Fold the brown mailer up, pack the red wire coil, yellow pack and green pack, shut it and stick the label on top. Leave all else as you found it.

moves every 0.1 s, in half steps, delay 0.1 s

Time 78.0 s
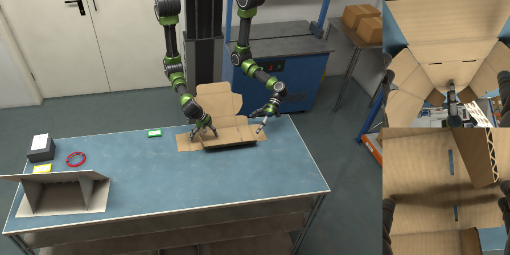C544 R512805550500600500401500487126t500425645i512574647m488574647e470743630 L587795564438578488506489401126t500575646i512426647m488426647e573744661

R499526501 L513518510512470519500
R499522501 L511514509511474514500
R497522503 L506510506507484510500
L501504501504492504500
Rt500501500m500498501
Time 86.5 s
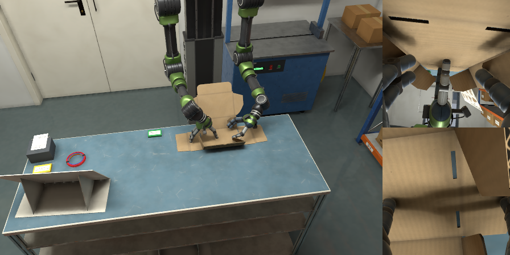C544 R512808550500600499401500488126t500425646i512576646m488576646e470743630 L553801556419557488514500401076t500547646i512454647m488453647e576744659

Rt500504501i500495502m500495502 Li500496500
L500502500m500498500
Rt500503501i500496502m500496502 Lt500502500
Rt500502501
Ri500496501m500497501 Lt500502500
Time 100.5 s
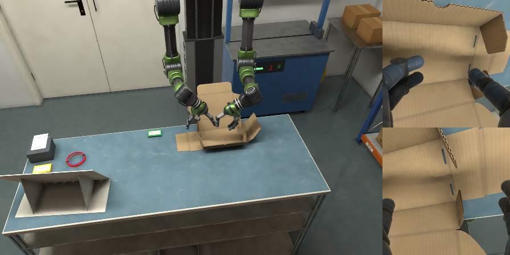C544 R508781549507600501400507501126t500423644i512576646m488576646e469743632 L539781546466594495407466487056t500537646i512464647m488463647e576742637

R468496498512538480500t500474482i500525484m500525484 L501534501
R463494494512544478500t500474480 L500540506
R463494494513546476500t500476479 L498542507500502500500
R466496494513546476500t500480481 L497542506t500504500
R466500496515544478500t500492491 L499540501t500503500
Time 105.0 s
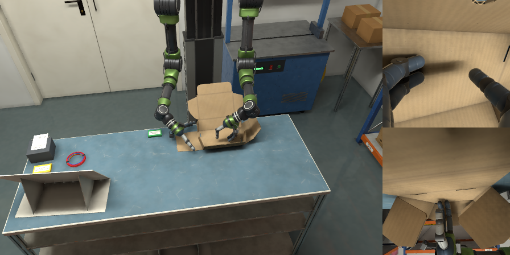C544 R500806551581558502498500600126t500396626i512602629m488602629e469743646 L540804546468595496406468488055t500538645i512465647m488465647e576742635

R541510505 Lm500489502
R541508505
R535504499500502500500
R524502491 Li500485501
R517500486500498500500
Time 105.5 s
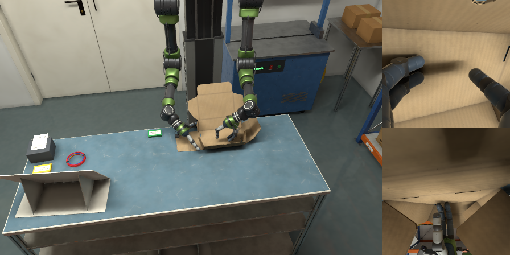C544 R507808552582557500500500600126t500396626i512602629m488604627e468743648 L540804546468595496406467488056t500538645i512465647m488464647e576742635

R517500489500490500500t500501500m500497502
R521500493500484500500 Li500486500
R526500495500480500500m500496503
R521496496501482501500
R511488495t500497498
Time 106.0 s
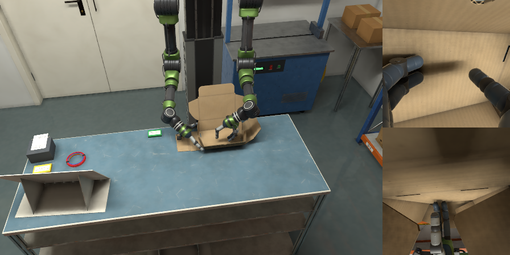C544 R510808550582557508490500599126t500400629i512602629m488602629e468744643 L540804546468595496406468488057t500538645i512463646m488464647e576742635

R506486497
R504488499499498501500t500497498 Lm500491502
Rm500501500 Li500489501
Rm500501499 Lm500492501
Rt500501501 Li500490501
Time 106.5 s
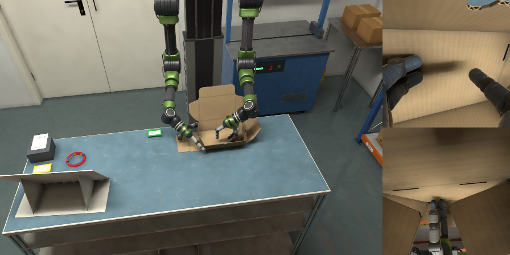C544 R511806550581557511487500599126t500395625i512602629m488603628e468744641 L540804546468595496406468488058t500538645i512462646m488463646e576742635

Rt500502501 Li500490502m500492502
Ri500495503
Rt500502501i500487508m500501499 Li500491502m500492502
R503498497i500487508
Ri500488508 Lm500492502
Ri500490507 Li500491502
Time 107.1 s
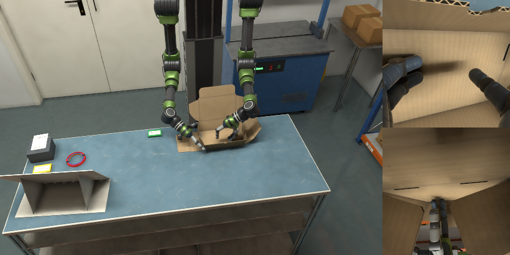C544 R511806550581557510487500599126t500398628i512592635m488601629e468744642 L540804546468595496406468488057t500538645i512462646m488463646e576742635

Rt500502502i500498501m500498502
Rt500504503i500499500m500496503 Li500492502
Rt500506505i500499500m500494504 Lm500493502
R504500499m500495504
R504500499t500505504m500497502 Li500492502
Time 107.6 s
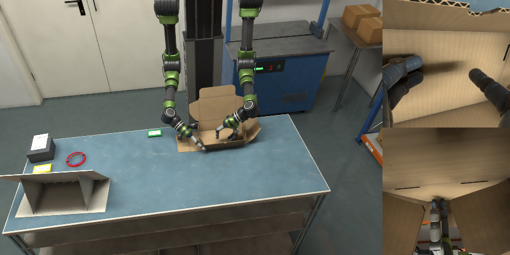C544 R511806549581557510487500599126t500399629i512586639m488599631e468744642 L540804546468595496406468488057t500538645i512463646m488464647e576742635

Rt500504503
R504500499500496500500 Li500493502
R503500500500494500500t500503502
R501500501501492501500
R501500501501492501500 Li500493502
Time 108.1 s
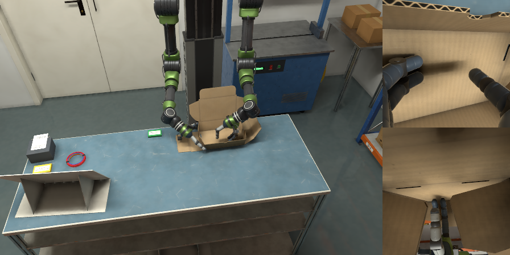C544 R511806549581557511487501599126t500401630i512585640m488598631e468744641 L540804546468595495406468488057t500538645i512463647m488464647e576742635

Rm500499501
Li500493502
hold
R504500502 Li500494502
Lm500493501
hold
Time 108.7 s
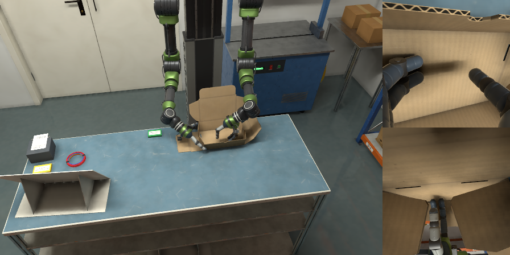C544 R511805549581557513485500599126t500401630i512585640m488597632e468744640 L540804546468595495406468488057t500538645i512463647m488464647e576742635

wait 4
Li500495502
hold
hold
Lm500492501
hold
Rm500501500
hold
hold
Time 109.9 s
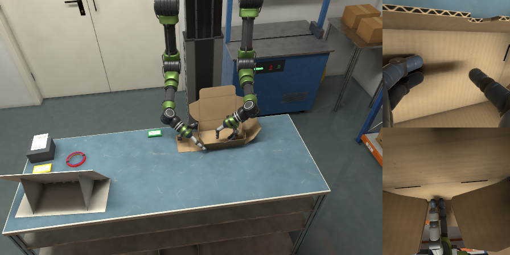C544 R511805549581557513485500599126t500401630i512585640m488599632e468744640 L540804546468595495406468488057t500538645i512463647m488464647e576742635

Rm500498501
Li500496502
hold
hold
hold
R504500499500496500500
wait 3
R504500499i500499500m500501500
R504500499500494500500
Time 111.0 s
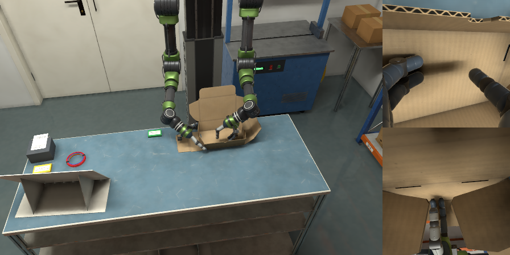C544 R511805549581557513484500599126t500401630i512585640m488598632e468744640 L540804546468595495406468488057t500538645i512463647m488464647e576742636

Rm500499500 Li500497501
R504500499m500498501
Ri500498501
Rt500502502 Li500497502m500492501
Ri500497502
hold
Rt500503502i500496502
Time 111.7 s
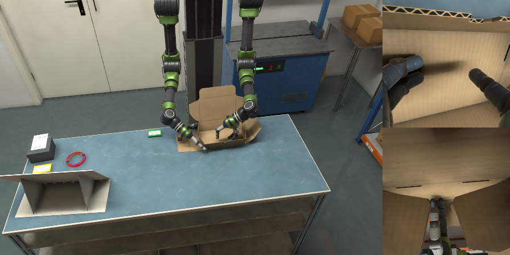C544 R511805549581557514483500599126t500401630i512585640m488598631e468744639 L540804546468595495406468488056t500538645i512464646m488464646e576742635

R506500500
R508500500 Lm500491501
R511500500
R514498500i500496502
R516498502t500502501
R518498502
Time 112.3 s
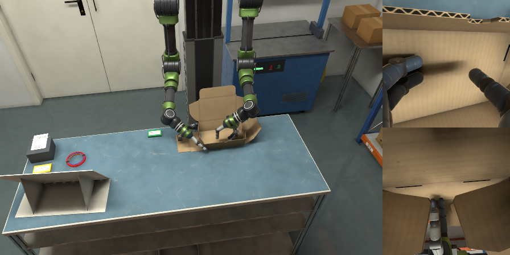C544 R511805549581557514483500599126t500402630i512585639m488598631e468744639 L540804546468595495406468488057t500538645i512463646m488463646e576742635

R518498505 Li500499502
Li500500503m500493502
Lm500495502
Li500501502
Li500501502m500496502
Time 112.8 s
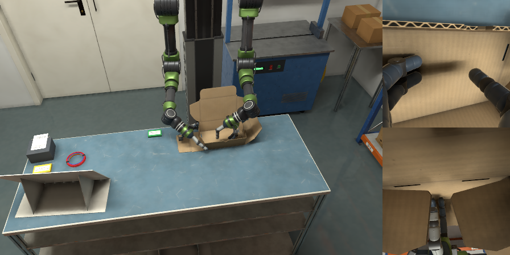C544 R512805549581557514484500599126t500403631i512584640m488598631e468744639 L540804546469595495406468488059t500538645i512462647m488462647e576742635

hold
Li500501502
Li500502501m500496501
Lm500497501
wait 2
L497478506t500496500i500505501m500502501
L498436507t500488500i500512500m500511500
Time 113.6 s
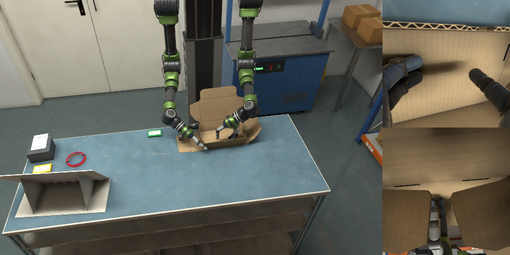C544 R512805549581557513484500599126t500403631i512584640m488598631e468744639 L540804546469595495406469488058t500538645i512463647m488463646e576742635

Rt500501501i500495503m500497502 L503392506t500488500i500513499m500512500
Rt500501501i500494503m500494504 L511368506t500488500i500514499m500513499
R500498503499498501500t500502501i500494503m500494504 L522364509t500495500i500506500m500511500
Rt500503502m500494503 L537372509500498503500t500495500i500505500m500505500
Rt500504503m500495503 L565392513503496503500t500496500i500503500m500505500
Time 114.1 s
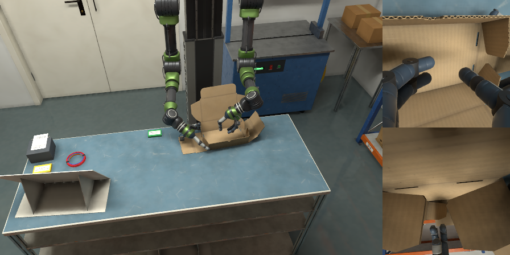C544 R514805549581557515482500598126t500404632i512579643m488594634e468744639 L542785547466594495407466488030t500524645i512478647m488476647e577742638

Rt500513508i500495503m500491505 L590418516503494503500t500496499i500503499m500502499
Rt500514508i500493504m500490505 L614448521503490503500t500491497i500508498m500507498
Rt500514508i500492504m500490506 L625472524504488504500t500498499i500502499m500502499
Rt500511506i500492504m500491505 L632488525504486504500t500495499i500504499m500504499
Rt500509504i500493503m500493504 L634496527506486506500t500504502i500497501m500498501
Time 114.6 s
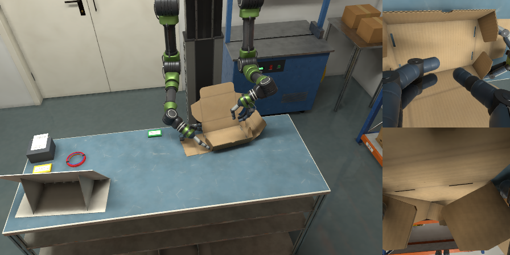C544 R514805549581557515481500598126t500418640i512571647m488583640e468744639 L559769549464593495408464483016t500516644i512484645m488483645e580742639

Rt500517508m500484508 L635502528506482506500
Rt500511505i500499500m500488506 L635508528508480506500m500498501
Rt500509504i500490499m500490505 L634518527508476506500
Rt500497499i500502498m500501500 L631528524511474506500
Rt500493498i500509498m500504499 L618552519511472509500
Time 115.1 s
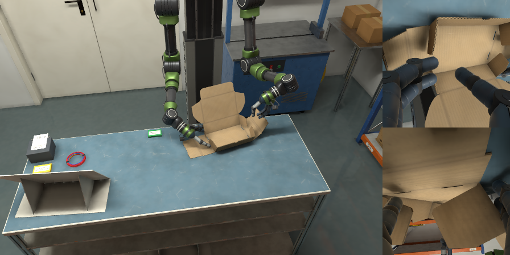C544 R514805549581557515481500598115t500434648i512564649m488569648e468744639 L586770554460592494413461470021t500520646i512482646m488481646e585742639

Rt500492497i500514497m500506498 L603574512513474510500
Rt500494498 L569602506508480511500
Rt500496499i500505499m500503499 L534612501503488511500
Rt500495498i500504498m500504498 L490592498497496514500
Ri500503499 L458558493494502517500
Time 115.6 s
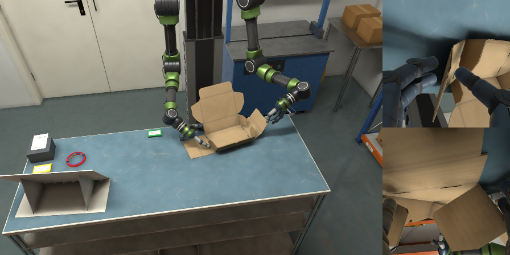C544 R514805549580557515481500598126t500426645i512574646m488574646e468744639 L605785556454589493423456454021t500520646i512482646m488481646e591741636

L456524495494504514500
hold
L489500500
hold
hold
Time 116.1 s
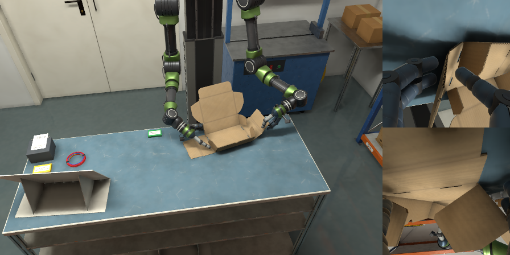C544 R514805549581557515481500598126t500422644i512577645m488577645e468744639 L599792555447584492426449456021t500520646i512482646m488481646e591741636

R496496501t500493496i500507496m500506496 L506488503t500506500i500494500m500494500
R493494501t500485490i500515490m500515490 L513478505t500514500i500485500m500486500
R489492500t500477484i500524485m500524485 L518468505t500516500i500483500m500484500
R489492500t500481486i500520486m500521486 L521464505
R489492500i500513491m500513491 L528444506
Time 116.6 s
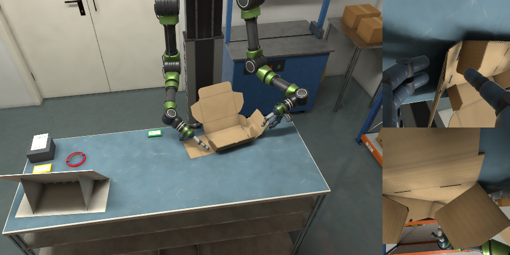C544 R513804549580557515481500598126t500405633i512594635m488594635e468744639 L601789556447584491426449456048t500533646i512468647m488469647e591741636

R489492500t500495496 L530426508m500497500
R489492500 L511410503
R489492500 L479408498499502496500
R489490500 L439424494497504491500
R489490500 L411444494495506486500
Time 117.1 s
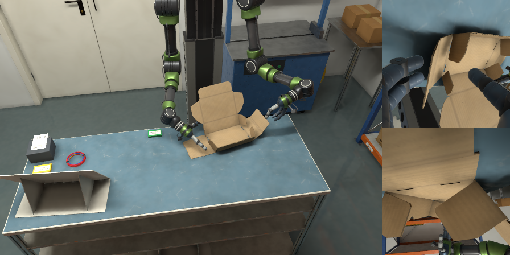C544 R511803548580557515481500598126t500398628i512603628m488602629e468744639 L603774556448585491425449457055t500537646i512464646m488464646e592740636

R489492500 L394466494495506483500
R489492497 L388478493492506480500
R490492490499496501500 L387488492493508479500
R493492481500490503500 L387494492492508480500
R496494476498486504500 L389504488493508481500
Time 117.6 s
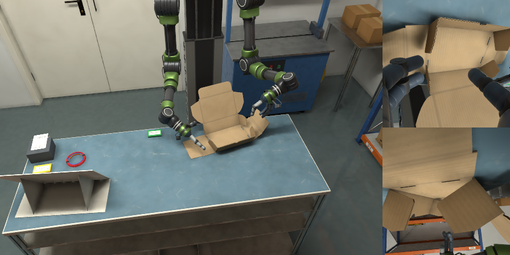C544 R509801547580558516481500598126t500398627i512603628m488602629e467744639 L582768554459591490417459462055t500537646i512464646m488464646e584743642

R496494473498484504500 L391516485493506484500
R496494473498484504500 L396532481495504489500
R496492473498484504500 L401544478496502493500
R498492472498484504500 L409556474
R498492474498486504500 L417560474
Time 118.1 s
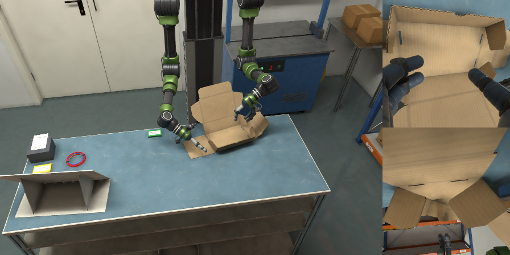C544 R508801542576560524470500595126t500398627i512603628m488602629e467743629 L561773550468594488412466467055t500537646i512464646m488464646e579743646

R499494482498490504500 L442546480
R499496490
hold
hold
hold
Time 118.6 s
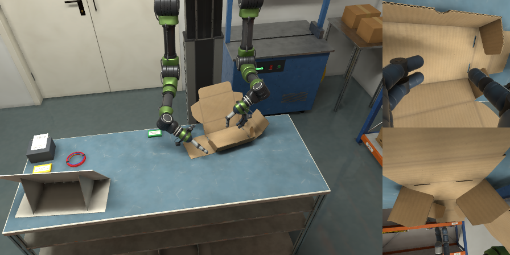C544 R508800539574562528465500594126t500398627i512603628m488602629e466742623 L552780547468594488412466467055t500537646i512464646m488464646e578743645

hold
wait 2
R500500503
R501500504
hold
hold
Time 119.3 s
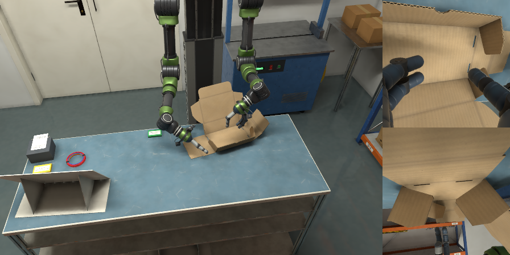C544 R508800539574562528465500594126t500398627i512603628m488602629e466742623 L552780547468594488412466467055t500537646i512464646m488464646e578743645

hold
L500526503
L500552503
L501574504
R500498503 L501580504
L501580504
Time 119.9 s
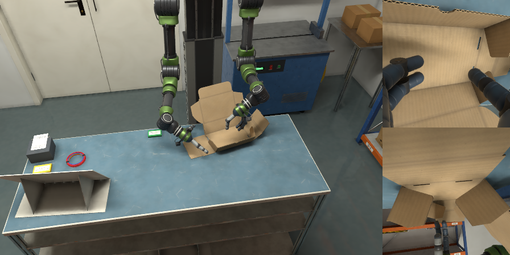C544 R508800539574562528465500594126t500398627i512603628m488602629e466742623 L552787547468594488412466467055t500537646i512464646m488464646e578743646

L501578504
L500562503
R501500504 L500546503
L500530503
L500524503
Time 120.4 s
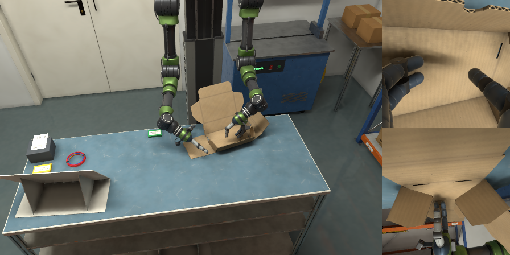C544 R508800539574562528465500594126t500398627i512603628m488602629e466742623 L552801547468594488412466467055t500537646i512464646m488464646e578743645

L501522501
L501522501
hold
L499518501i500498501m500498501
Lm500496502
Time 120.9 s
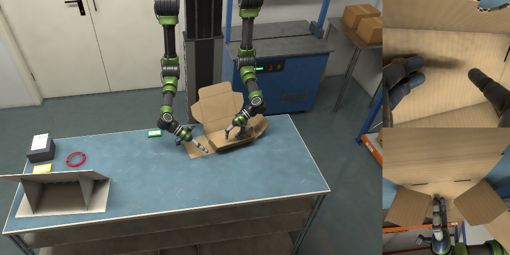C544 R508800540574562528465500594126t500398627i512603628m488602629e466742624 L553804547469594488412466467053t500537646i512467645m488467645e578743645

Li500495502
Lm500494503
R500498500 Li500494503
R504506502501500499500 Li500493503m500493503
R511518503502500496500 Lm500492503
R521530505503500494500 Li500492502
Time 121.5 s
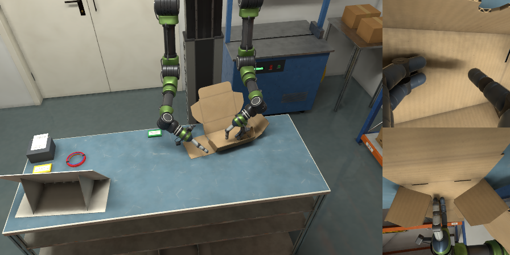C544 R508800540574562528465500594126t500398627i512603628m488602629e466742623 L553804547469594488412467466052t500537646i512467646m488467646e578743644

R527534508504500493500 Li500492502m500491502
R532532508503500494500 Li500491502
R537526512502500496500 Lm500491502
R542518515 Li500490502m500490502
R544512516501500499500
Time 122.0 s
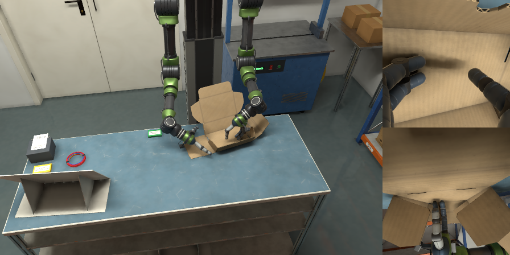C544 R513806541576558529464500593126t500398627i512603628m488602629e467742621 L553804547470595488412467466053t500537646i512466646m488466646e578743644

R545508518 Li500490502m500489502
R546504517 Li500489502
R539502515 Lm500489502
R528500509 Li500489502
R515494505 Li500489502m500488502
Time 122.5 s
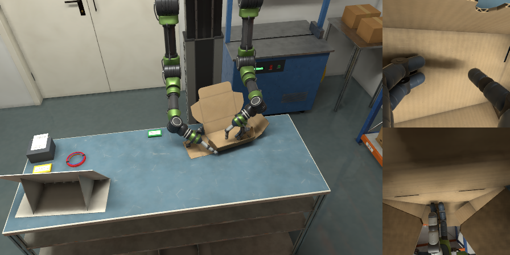C544 R522808545576557530464500593126t500398627i512603628m488602629e468742624 L552804547470594488412467466054t500537646i512465646m488466646e578743644

R511488500 Li500490502
R509486497
R507488499t500499499 Lm500491502
hold
Lm500491502
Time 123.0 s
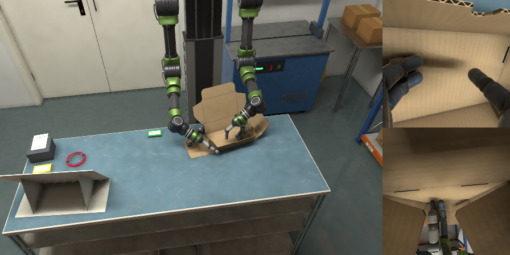C544 R523806544577557530464499593126t500397627i512603628m488602629e469742624 L552804547470595488412468466056t500537646i512463647m488463647e578743644

Lm500491502
hold
Ri500495503
R506498500i500486509 Li500492502m500492502
R506498497t500500501
Ri500488508 Li500492501
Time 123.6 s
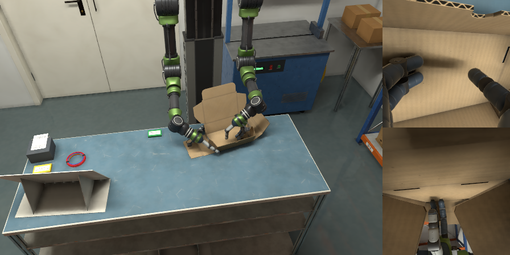C544 R523806544577557530464500593126t500397627i512598632m488602629e469742624 L552804547470595488412468466056t500537646i512464647m488463647e578743644

R503496497t500501500i500490506
Rt500501501i500497502m500499501
R501496499t500505503i500497501m500496503
Ri500498500
R500496497t500505503i500497501
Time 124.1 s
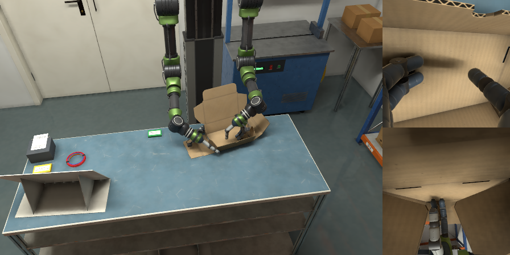C544 R523806544577557530464500593126t500397627i512587639m488602629e469742624 L553804547470595488412468466056t500537646i512464647m488464647e578743644

Rt500503503i500496502m500496503
R499498499i500495503m500496503
R499498499t500501501i500495503m500496503
R499496499t500502501i500495503
Rt500503502i500495503
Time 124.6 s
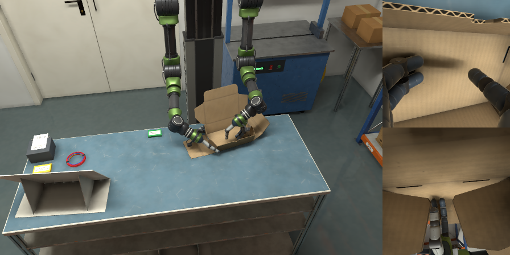C544 R523805544577557529464500593126t500401630i512585640m488598632e469742624 L553804547470595488412468466056t500537646i512464647m488464647e578743644

Ri500494503
Rt500504503i500493504m500498502
Ri500492504m500497502
R501500499t500504503i500491504
Rt500505503i500490504m500497501
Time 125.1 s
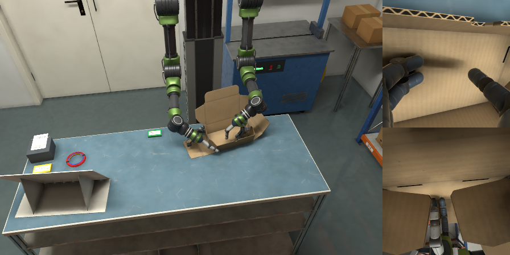C544 R523805544577557529464500593126t500403632i512583641m488596634e469742624 L553804547470595488412468466056t500537646i512464647m488464647e578743644

Rt500505503i500489504m500498501 Lm500492501
Rt500505503i500489505m500494503
Rt500506504i500487506m500493504
Rt500507504i500486506m500492504
Rt500509505i500483507m500492504
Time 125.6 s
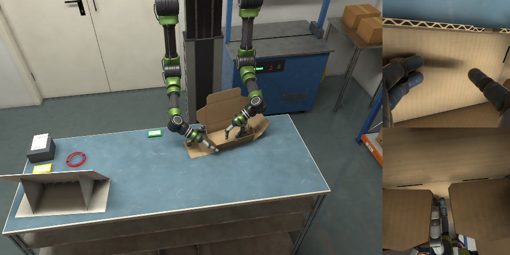C544 R523805543577557529465500594126t500407634i512581642m488589637e469742624 L553804547470595488412468466056t500537646i512464646m488464646e578743644

Rt500511506i500480508m500491505
Ri500479507m500492503
Rt500509505i500479507m500494503
Rt500509505i500478507 Lm500493502
hold
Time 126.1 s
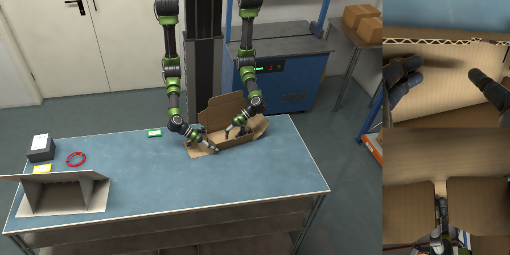C544 R522805543577557529464499593126t500412636i512578644m488580641e468742624 L552804547470595488412468466056t500537646i512463646m488463646e578743644

R503502500t500508504 Li500493501
Rm500496502
R503502500i500478507
R501502499m500496502
R501500499
hold
R500500497
hold
Li500493502
hold
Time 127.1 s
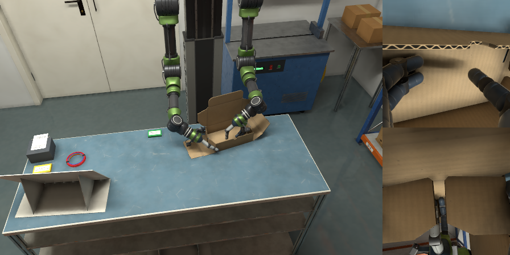C544 R522804544576557530464499593126t500412637i512576645m488578642e468742624 L553804547470595488412467466055t500537646i512464646m488464646e578743644

hold
L498476504t500494500i500503501m500503502
Rm500496501 L498434504t500488500i500511501m500511501
Rt500510505i500474507m500493503 L501392504t500488500i500512500m500512500
Rt500514508i500475506m500491504 L511368506t500488500i500513499m500514499
Rm500493504 L521366513t500496499i500504498m500505498
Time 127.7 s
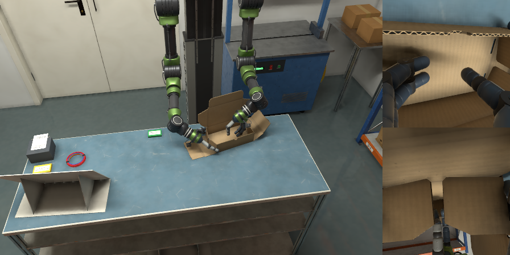C544 R522804543576557530464499593126t500412636i512574646m488575643e468743624 L553794547469594488412466467036t500526646i512473647m488473647e578743646

L534372518t500490497i500508498m500509498
Ri500478505m500495502 L557392525501498501500t500498500i500501500m500502500
L581416533503496503500t500491498i500507499m500507499
L604446542503492506500t500502502i500501501m500501501
L618470548503492506500t500496499i500504499m500504499
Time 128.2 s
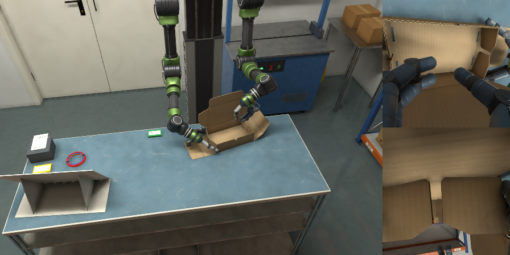C544 R522804543577557530464499593126t500411637i512572646m488574645e468742624 L563771551468594487413465465018t500517644i512481646m488482646e578743647

R500500503 L623488551503490506500t500504502i500500501m500499501
L625498552504488504500t500503501
L626504554506484506500i500499501
L625510555507482507500m500499500
L625518555508478509500
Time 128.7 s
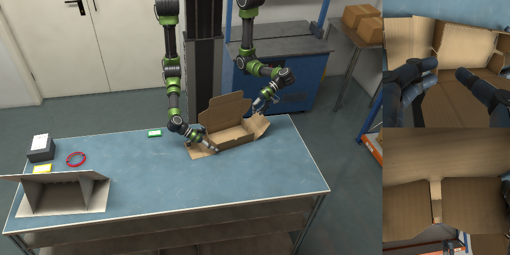C544 R522804543577557530465499593126t500411637i512572647m488574645e468742624 L588768561464592486418462457021t500520646i512481647m488482647e580743649

L621530551510474510500
L612552542508472511500
L598576530508474511500
L568602518505482511500
L535614508503488511500
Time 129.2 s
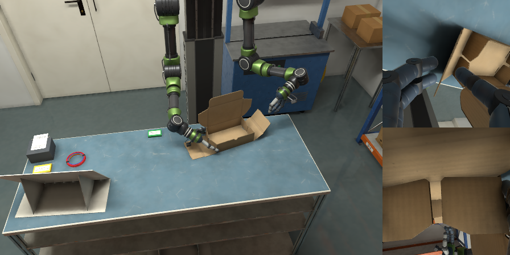C544 R522804543577557530465499593126t500411637i512572647m488574645e468742624 L610777569459590484430458442022t500520646i512481647m488481647e583743648

L493592496497496514500
L461558485490502518500
L438528476487506521500
L428512474484508521500
L427502473484512518500
